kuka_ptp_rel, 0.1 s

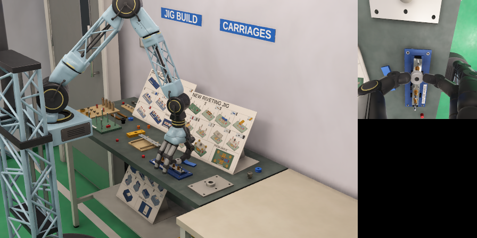R joints 28 37 -17 122 23 24 118, 456 -365 58, -2 0 -100, -100 3 2, 24, tips 0 -26 157, 30 95 176, 0 21 160, -30 95 176. Torso joints 528. Base. Camera -753 -1840 1011, 59 72 -36, 77 -64 0

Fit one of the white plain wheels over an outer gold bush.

PTP_REL {A1 0.20, A2 0.12, A3 0.04, A4 -0.11, A5 0.02, A6 0.00, A7 -0.17}
GRIP(9.5)
